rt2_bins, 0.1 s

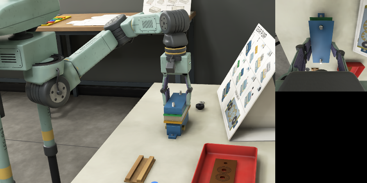R 650 59 955, 0 -1 -100, 100 1 0, 56. Base. Camera 920 -1076 1406, -31 89 -34, 95 31 -7

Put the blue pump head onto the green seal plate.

0 128 128 129 128 128 128 157 128 128 128
